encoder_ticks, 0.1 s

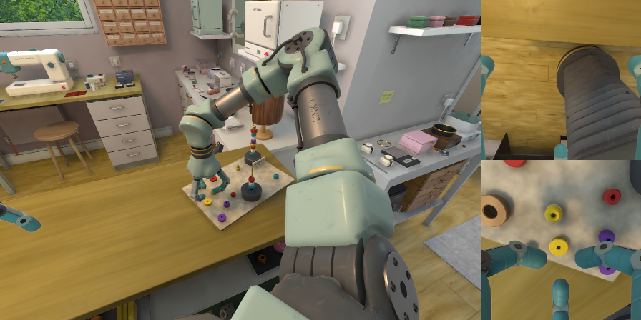R joints -43 124 17 108 -90 65 34, 425 -425 54, -1 0 -100, -93 38 1, 32, tips 0 -24 132, 21 12 133, -21 12 133. L joints 113 14 -86 91 -109 121 -52, 453 8 262, 0 0 -100, 0 -100 0, 142, tips 0 82 147, 71 -41 147, -71 -41 147. Torso joints 303. Head -57 36. Camera 75 -75 533, 44 -68 -59, -83 -55 0
1564,3462,2243,3272,1027,2789,2438,32,0,-24,132,21,12,133,-21,12,133,3334,2204,1064,3088,808,3429,1460,142,0,82,147,71,-41,147,-71,-41,147,303,1404,2455

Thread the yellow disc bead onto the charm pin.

1556,3459,2246,3274,1023,2775,2444,32,0,-24,132,21,12,132,-21,12,133,3334,2204,1065,3088,808,3429,1460,142,0,82,147,71,-41,147,-71,-41,147,303,1404,2455
